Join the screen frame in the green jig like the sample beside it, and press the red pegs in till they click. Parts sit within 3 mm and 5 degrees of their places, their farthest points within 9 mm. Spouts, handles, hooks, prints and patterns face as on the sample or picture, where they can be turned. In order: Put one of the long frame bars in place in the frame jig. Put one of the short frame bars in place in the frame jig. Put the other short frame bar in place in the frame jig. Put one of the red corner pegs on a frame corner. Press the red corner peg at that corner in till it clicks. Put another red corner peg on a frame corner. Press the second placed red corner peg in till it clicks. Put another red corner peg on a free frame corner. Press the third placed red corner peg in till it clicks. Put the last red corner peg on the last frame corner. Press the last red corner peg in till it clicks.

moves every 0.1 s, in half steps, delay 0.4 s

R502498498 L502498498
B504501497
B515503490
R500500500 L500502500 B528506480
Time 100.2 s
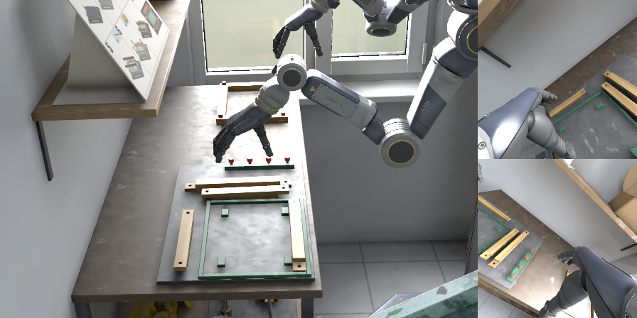C529 R532673711500600500400500502096t515488623i521606624m504606625r487607622l472604602e599667760 L493695609500600500600500498096t515512623i521394624m504394625r487393622l472396602e582688600

B537508474
B539509473
B533507478
R506498497 L506496497 B521505485
hold
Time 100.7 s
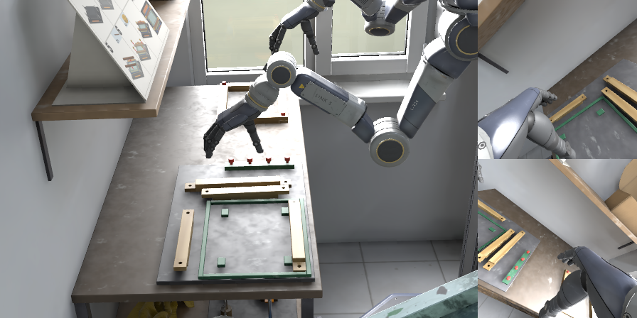C529 R528672714499600500400499506096t515488623i521606624m504606625r487607622l472604602e596667760 L484694614499600500600501494096t515512623i521394624m504394625r487393622l472396602e574687601

hold
hold
hold
hold
hold
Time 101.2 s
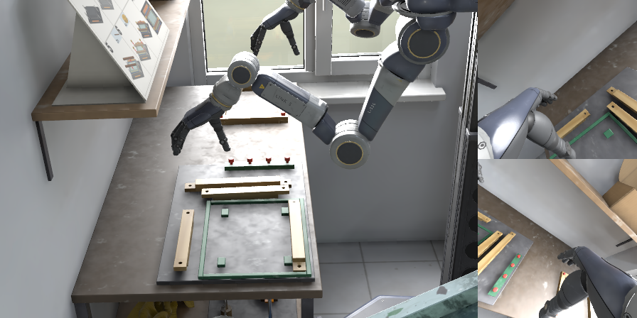C529 R517673717500600500401500512096t515488623i521606624m504606625r487607622l472604602e590667759 L468695620500600500599500488096t515512623i521394624m504394625r487393622l472396602e557688603

hold
hold
hold
hold
hold
